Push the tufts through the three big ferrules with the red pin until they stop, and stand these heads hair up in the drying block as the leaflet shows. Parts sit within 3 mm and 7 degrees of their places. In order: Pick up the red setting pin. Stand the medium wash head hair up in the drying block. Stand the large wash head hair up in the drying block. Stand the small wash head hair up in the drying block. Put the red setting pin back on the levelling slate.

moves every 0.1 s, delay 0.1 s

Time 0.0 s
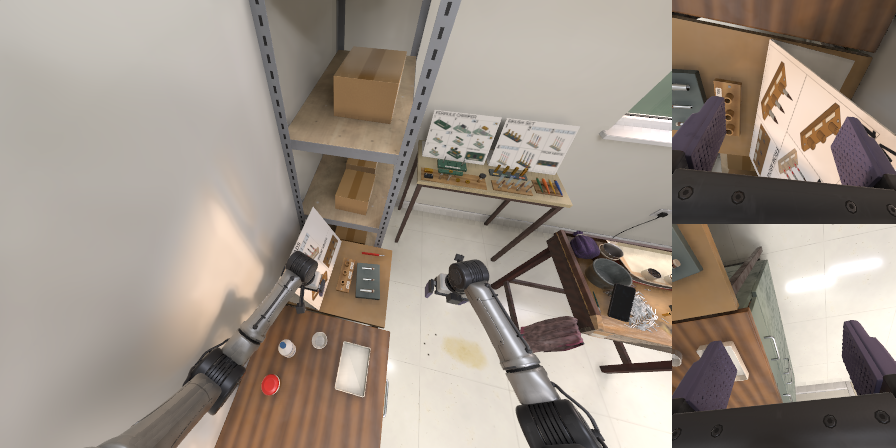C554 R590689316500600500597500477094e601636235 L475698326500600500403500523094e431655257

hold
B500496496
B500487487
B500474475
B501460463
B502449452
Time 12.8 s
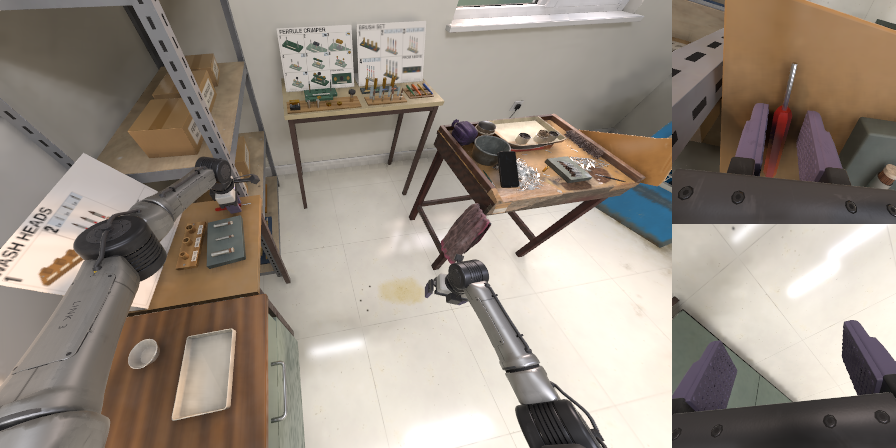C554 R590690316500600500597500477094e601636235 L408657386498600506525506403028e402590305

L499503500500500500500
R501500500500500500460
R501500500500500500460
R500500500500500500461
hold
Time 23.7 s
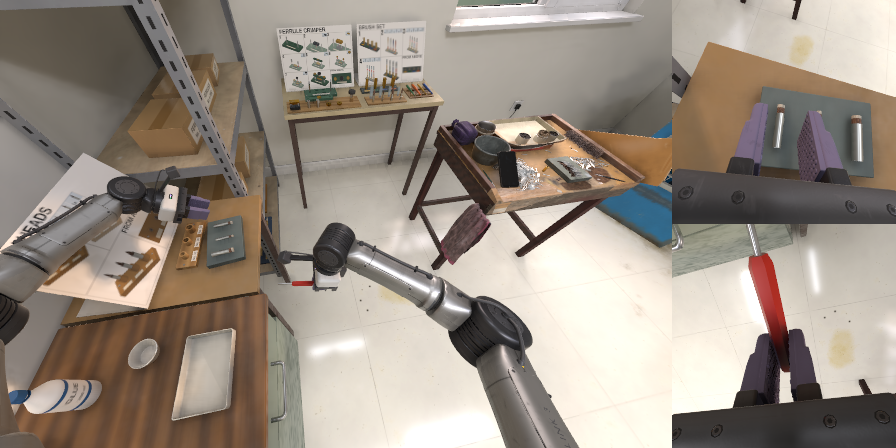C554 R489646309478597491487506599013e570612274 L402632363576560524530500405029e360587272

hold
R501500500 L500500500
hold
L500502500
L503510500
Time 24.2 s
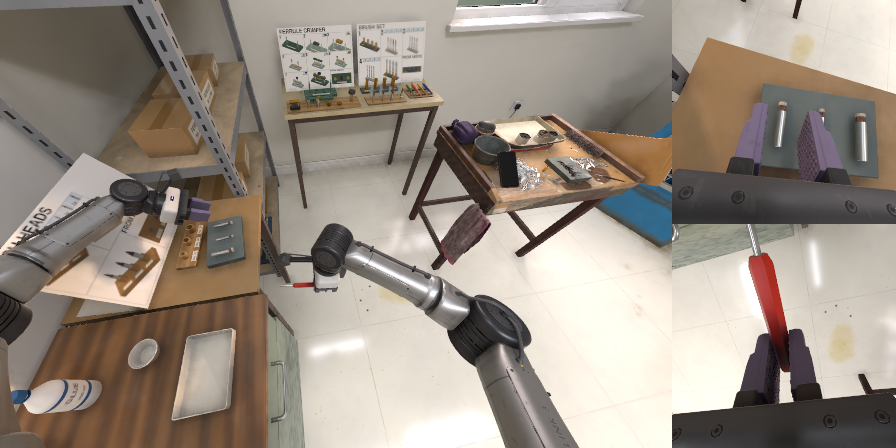C554 R489646309481598490487507599013e569612274 L402634363576560524530500405029e360588272

L504520499
L504528499
L503530499
L502525500
L500518500
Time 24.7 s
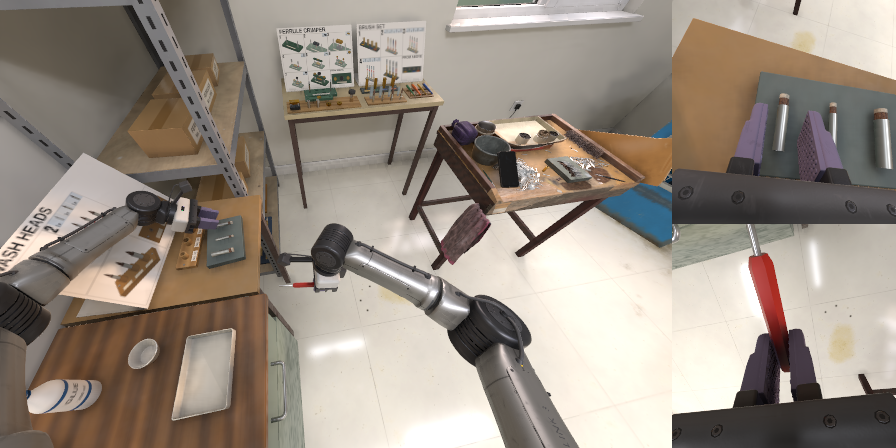C554 R489646309481598490487507599013e569612274 L404646362576560524530500405029e363593273

L500509500
L500503500
hold
hold
L501502499500500501470
hold
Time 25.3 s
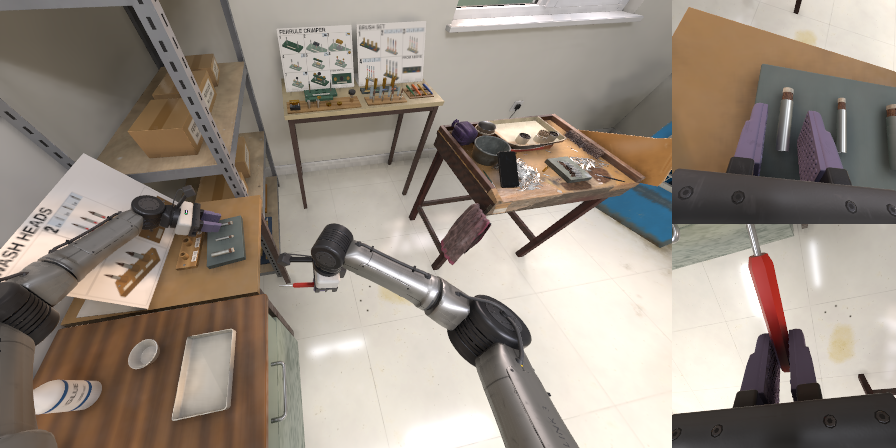C554 R489646309480598490487507599013e569612274 L404648363576560524530500405029e364595274

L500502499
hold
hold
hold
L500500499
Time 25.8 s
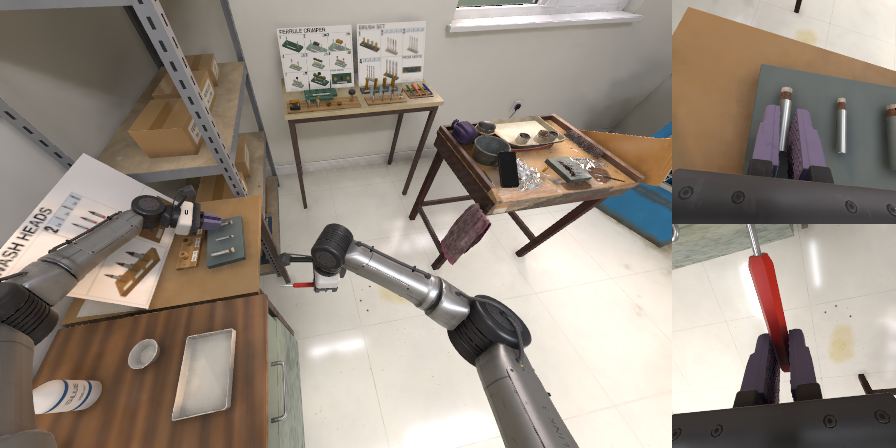C554 R489646309480598490487507599013e569612274 L404648363576560524530500405011e364595274

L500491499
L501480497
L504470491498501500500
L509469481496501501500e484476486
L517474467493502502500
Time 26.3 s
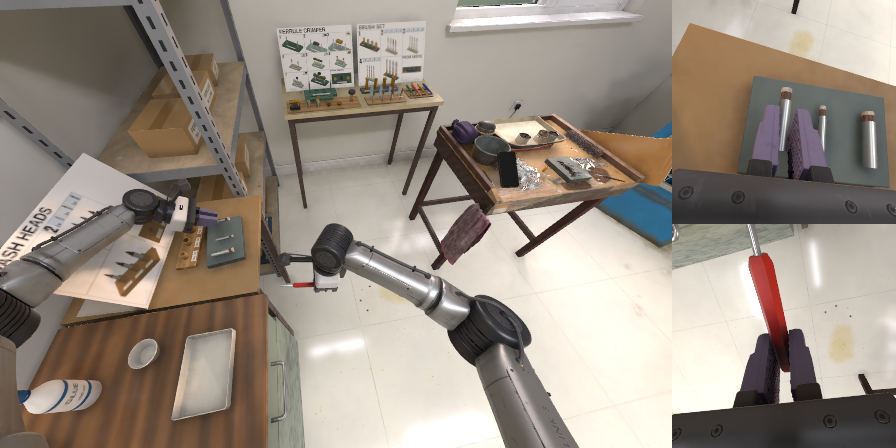C554 R489646309480598490487507599013e569612274 L405641361576561523530499404012e361591272

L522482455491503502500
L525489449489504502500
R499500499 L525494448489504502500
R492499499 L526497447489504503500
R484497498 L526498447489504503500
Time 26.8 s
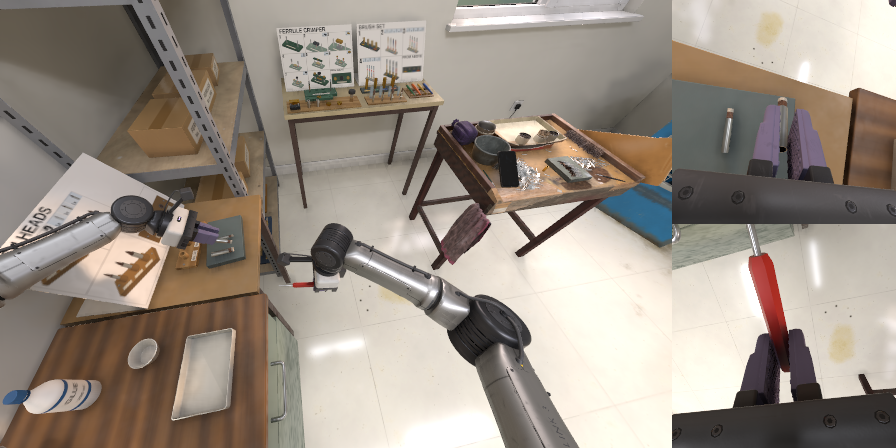C554 R489646309480598490487507599013e569612274 L417632336574567508525484404011e352580261

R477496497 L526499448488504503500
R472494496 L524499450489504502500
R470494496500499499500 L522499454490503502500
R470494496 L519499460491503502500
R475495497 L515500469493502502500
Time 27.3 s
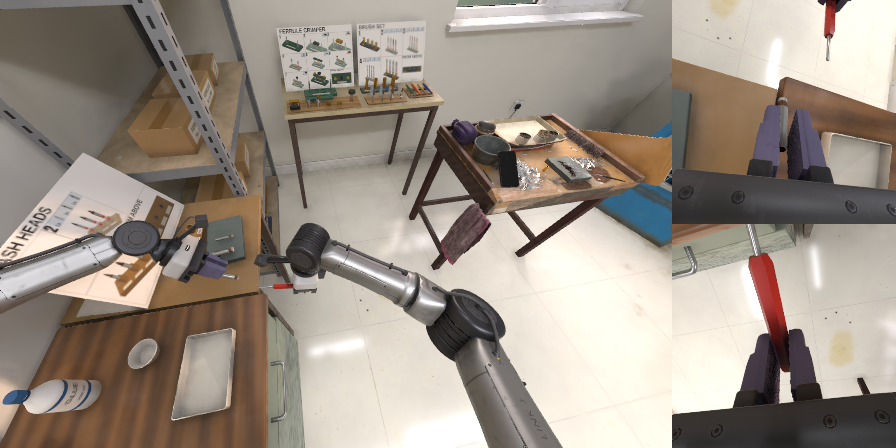C554 R476644307482598490486507599013e559611277 L430631310570571491521468408011e349575254

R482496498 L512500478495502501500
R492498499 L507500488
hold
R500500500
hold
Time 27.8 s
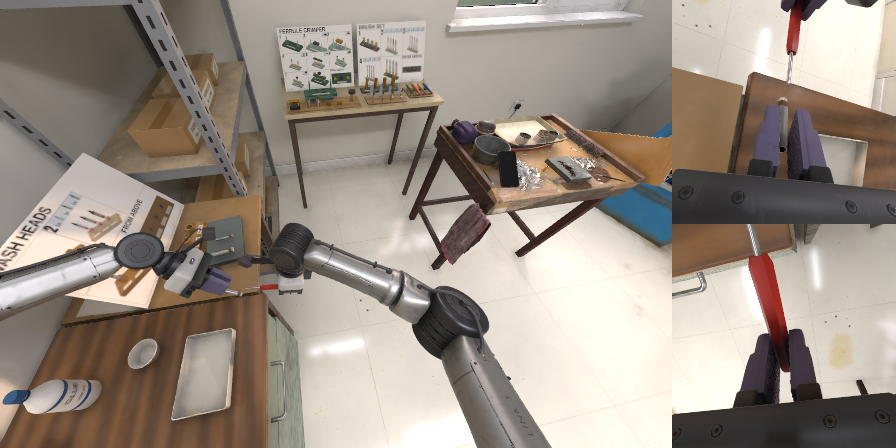C554 R469642306482598490486507599013e552609278 L434631303569571486519463409011e348575252

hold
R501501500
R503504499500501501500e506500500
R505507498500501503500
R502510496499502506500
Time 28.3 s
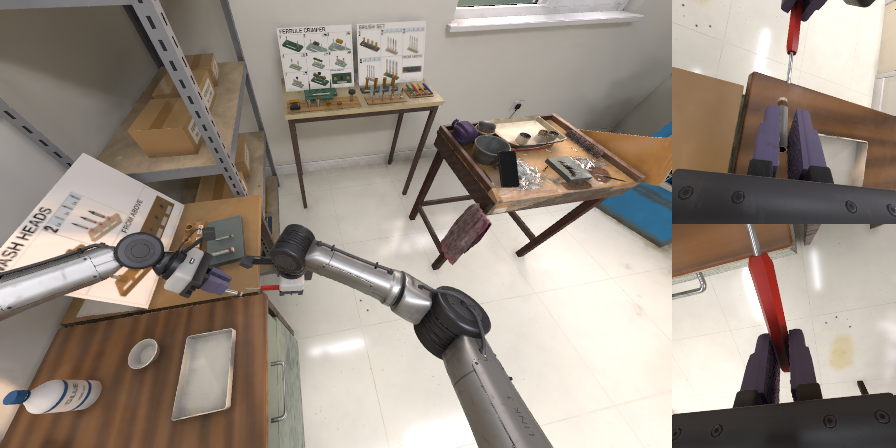C554 R470643306480598490487507599013e553610278 L434631303569571486519463409011e348575252

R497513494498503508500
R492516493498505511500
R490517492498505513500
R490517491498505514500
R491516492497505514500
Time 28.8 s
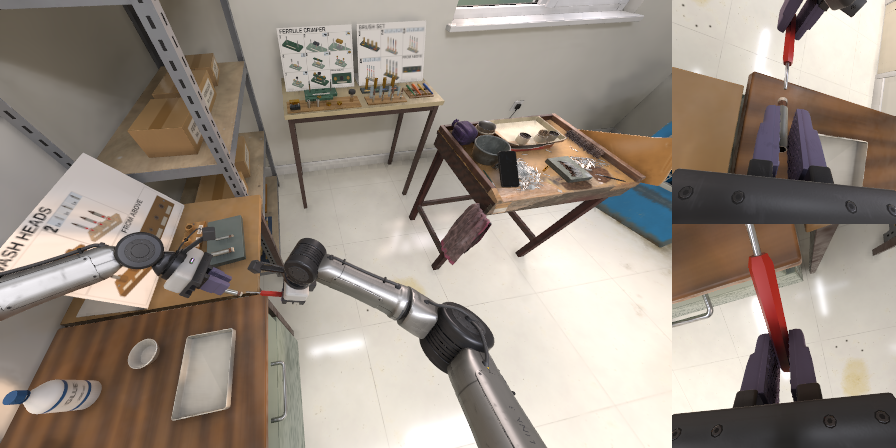C554 R467651303462592489492508599013e557618273 L434631303569571486519463409011e348575252

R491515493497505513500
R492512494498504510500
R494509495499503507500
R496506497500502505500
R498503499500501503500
